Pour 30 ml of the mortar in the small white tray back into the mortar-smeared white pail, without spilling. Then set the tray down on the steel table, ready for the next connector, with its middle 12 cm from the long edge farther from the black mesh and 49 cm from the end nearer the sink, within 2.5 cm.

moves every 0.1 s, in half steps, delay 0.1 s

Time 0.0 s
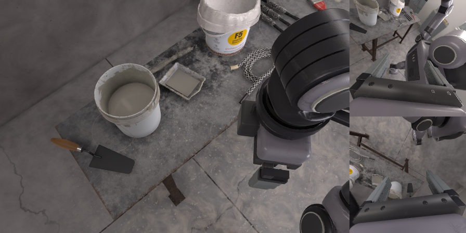C565 R527597278501600500483500401094e589576286 L485587179544554572589466471094e474618105

hold
R500506504497504501500
R498514513495508502493e502512519
R497526525492516503500e500528540
R495536538489526504488e500544560
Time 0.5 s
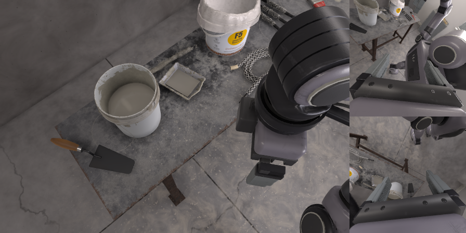C565 R526600281499600496477496403087e589579291 L485587179544554572589466471094e474619105

R496544545487532505500e504552560
R495548547485532504495
R494548548484532506500
R494546548486534506495
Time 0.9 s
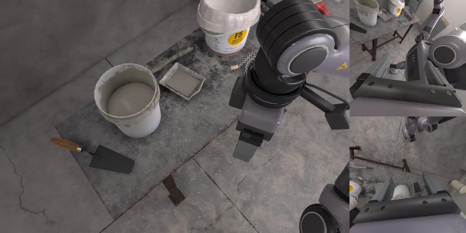C565 R525610291494599486455485412077e591590302 L485587179544554572589466471094e474619105

R494548548487534505500
R494548548485532504496e518542522
R494548548484532506500
R493546550486534506495
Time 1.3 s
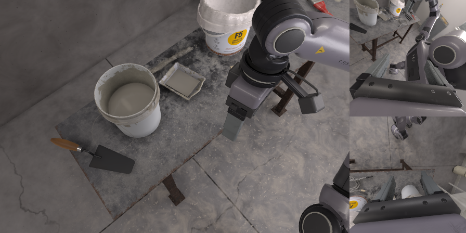C565 R524620301485596477436473428068e595600308 L484587179544554572589466471094e474618105

R493548550487534505500
R493546550487534505495
R493546550487534505500e520524501
R496546549487532505495e520516496
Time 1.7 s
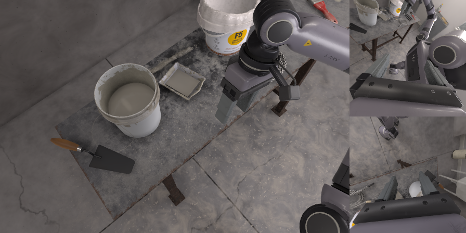C565 R522630312475593472422464450058e599608310 L485587179544554572589466471094e474619105

R495548551486532506500e520516496
R492546552486534506495
R493546550487534505500
R495548551485534504495
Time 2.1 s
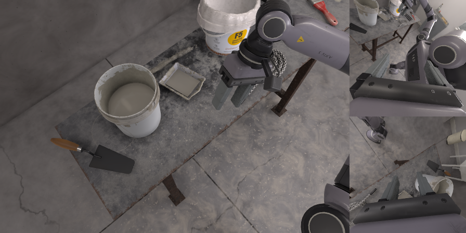C565 R520641322464588469414456475048e603611309 L485587179544554572589466471094e474618105

R495546551486532506500
R492546552486532506495
R492546552487534505500
R492546552487534505495
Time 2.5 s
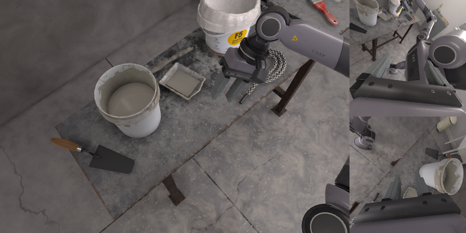C565 R518651334453583469413451502038e603614310 L485587179544554572589466471094e474618105

R495546551487532505500
R494548553486532506495
R492548552486532506500
R492548552487534505496
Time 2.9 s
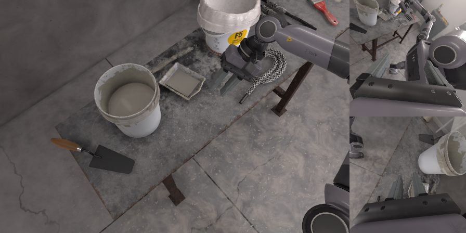C565 R517661345442577472419449529028e602617312 L485587179544554572589466471094e474618105

R489556555487532505500
R483568554488528505500
R477578551492522503500
R473578542496514500500
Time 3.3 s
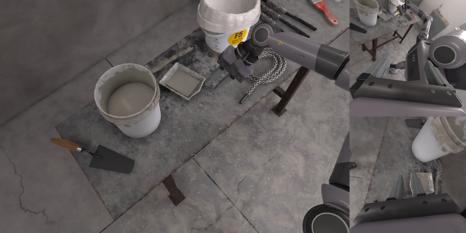C565 R513675356435573478428451549024e597623316 L485587179544554572589466471094e474618105

R474568530497506501500
R479552521
R488530512
hold
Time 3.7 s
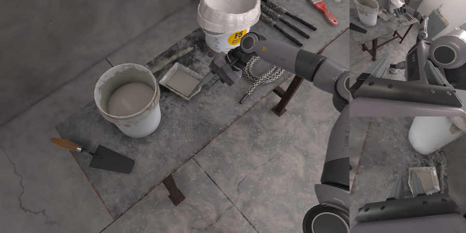C565 R508687361434572479430451552024e590628320 L485587179544554572589466471094e474618105

hold
hold
hold
R493510501
R485520504
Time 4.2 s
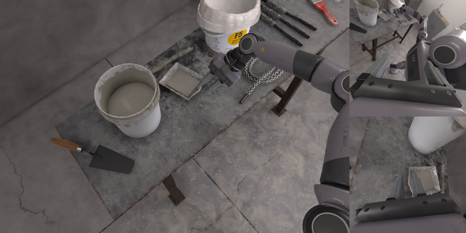C565 R507687361434572479430451552024e590628320 L485587179544554572589466471094e474618105

R477530506
R475534510500502500500
R479534512
R484530510
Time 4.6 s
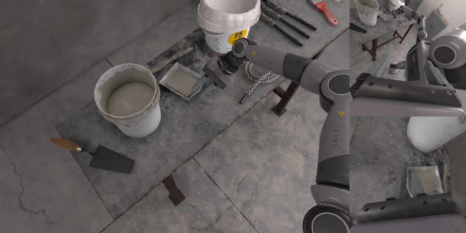C565 R502694363434572479430451553024e584632322 L485587179544554572589466471094e474618105

R488526507
R490522506
R496512505
hold
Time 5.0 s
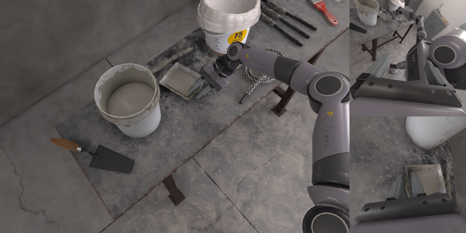C565 R500699364434572479430451553024e580634323 L485587179544554572589466471094e474618105

R500500500
R500500500500500500476
hold
hold
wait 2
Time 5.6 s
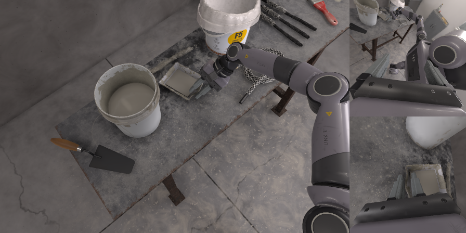C565 R500698364434572480431451553002e580634323 L485587179544554572589466471094e474618105

hold
hold
hold
R503488499
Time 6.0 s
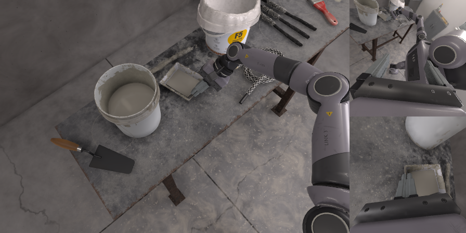C565 R500698364434572480430451553002e580634323 L485587179544554572589466471094e474618105

R504470497
R504444497
R504424495
R505410494
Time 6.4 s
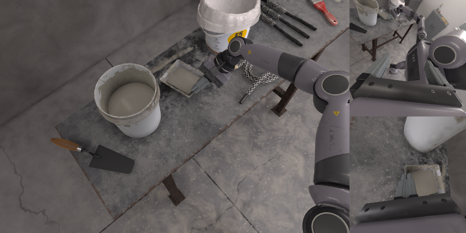C565 R501688364434573479430452553002e584631322 L485587179544554572589466471094e474618105

R508402493
R508398493
R506396492
R506396492499500502500
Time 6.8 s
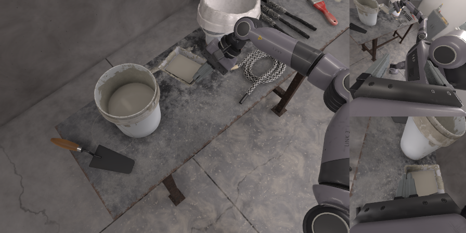C565 R503666362434573480430452552002e589627320 L485587179544554572589466471094e474618105

R506398492
R507402495
R505414494e483508507
R503434495e483512507
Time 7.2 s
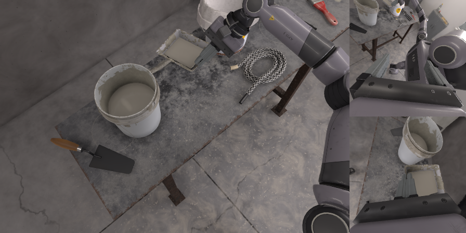C565 R505645361434573480430452552002e587627321 L485587179544554572589466471094e474619105

R502456496499500502500e487506505
R501476498
hold
hold
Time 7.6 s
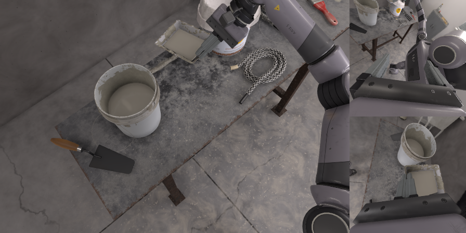C565 R505639361434572480430451553002e585627321 L485587179544554572589466471094e474619105

hold
R488494488496502500500
R473486473488504501500
R452478452479508501500
R437470438470510501500
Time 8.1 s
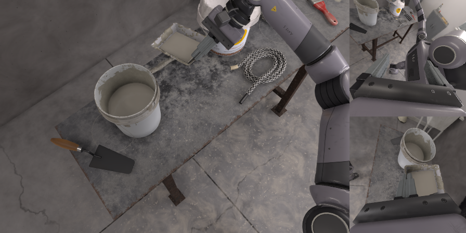C565 R500637355433570476432456559002e583628322 L485587179544554572589466471094e474619105

R428466429466512501500
R425466430465514503500
R426466433464514505500
R429466436464514505500
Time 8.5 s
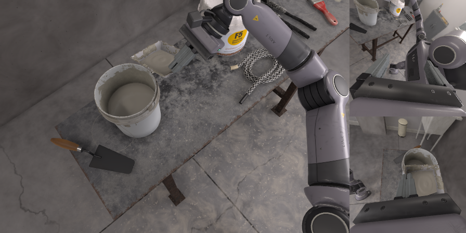C565 R485629340430562465439473574002e574634324 L485587179544554572589466471094e474619105

R431468442464514505500
R434470448465514507500
R438474454465516507500
R443476461465516507500e484506501
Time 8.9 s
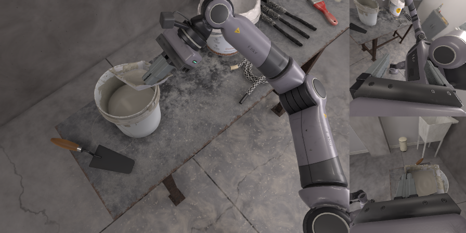C565 R471623328424549458448492585002e565638325 L485587179544554572589466471094e474619105

R451480469466514510500
R456482476466514510500
R464486487466514510500
R472486498468514511500
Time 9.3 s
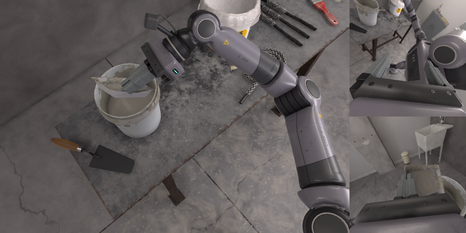C565 R461619322417533456457512589002e564639325 L484587179544554572589466471094e474618105

R484486510467514513500
R494488517469514514500
R498490521469514514500
R502490523469514514500
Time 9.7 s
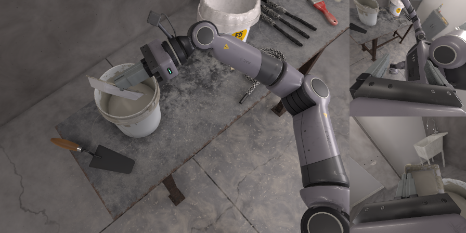C565 R458617325410514459464531588002e571636324 L485587179544554572589466471094e474618105

R505492527471512515500
R508494529472512515500
R510496529472512515500
R513498529475512515500
